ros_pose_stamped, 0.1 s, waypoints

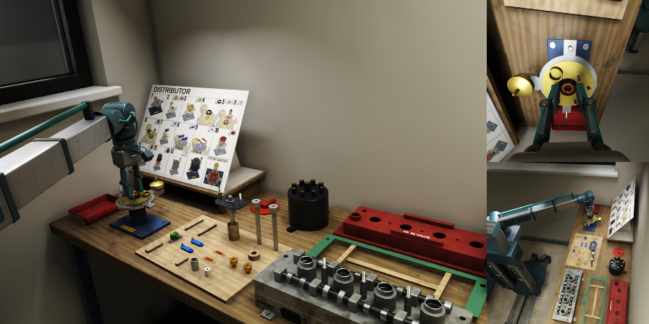R 382 -704 119, 0 0 -100, -9 100 0, 29. Base. Camera -609 -66 587, 62 -71 -34, -77 -63 -8
pose: {position: {x: 0.3823, y: -0.7036, z: 0.1192}, orientation: {x: -0.045, y: 0.999, z: 0.000, w: 0.001}}
gripper: {position: 0.0293}
base: {forward: 0.0000, left: 0.0000, turn_left: 0.000}

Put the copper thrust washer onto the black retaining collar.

pose: {position: {x: 0.3823, y: -0.7036, z: 0.1194}, orientation: {x: -0.041, y: 0.999, z: -0.001, w: 0.003}}
gripper: {position: 0.0292}
base: {forward: -0.0008, left: 0.0000, turn_left: 0.000}
